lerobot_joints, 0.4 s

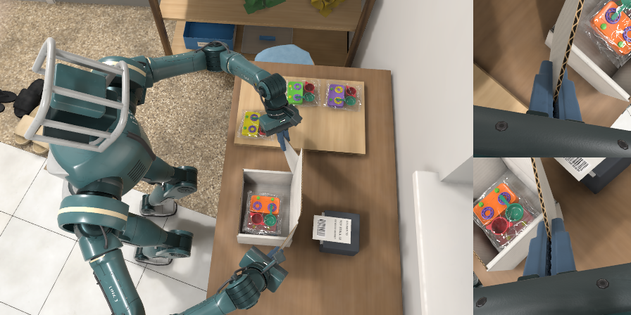R joints 62 61 -40 97 -82 76 -25, 533 -268 205, 40 57 -72, 81 -58 0, 2. L joints 76 27 -54 87 -100 87 -9, 555 62 185, 23 -45 -86, -89 -46 0, 2. Torso joints 293. Base. Camera 471 -474 1319, -5 40 -92, 100 5 -3
{"right_j1.pos": 62.3, "right_j2.pos": 61.2, "right_j3.pos": -40.4, "right_j4.pos": 97.0, "right_j5.pos": -81.9, "right_j6.pos": 75.6, "right_j7.pos": -24.7, "right_grip.pos": 2, "left_j1.pos": 75.9, "left_j2.pos": 27.3, "left_j3.pos": -54.5, "left_j4.pos": 87.2, "left_j5.pos": -100.0, "left_j6.pos": 87.5, "left_j7.pos": -9.4, "left_grip.pos": 2, "t1.pos": 293.2, "forward.pos": 0.0, "left.pos": 0.0, "turn_left.pos": 0.0}

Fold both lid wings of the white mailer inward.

{"right_j1.pos": 62.0, "right_j2.pos": 65.0, "right_j3.pos": -43.0, "right_j4.pos": 112.8, "right_j5.pos": -97.5, "right_j6.pos": 70.8, "right_j7.pos": 6.1, "right_grip.pos": 0, "left_j1.pos": 76.3, "left_j2.pos": 26.9, "left_j3.pos": -57.3, "left_j4.pos": 96.8, "left_j5.pos": -108.9, "left_j6.pos": 88.5, "left_j7.pos": 16.8, "left_grip.pos": 0, "t1.pos": 293.2, "forward.pos": -0.2, "left.pos": -0.1, "turn_left.pos": 0.0}
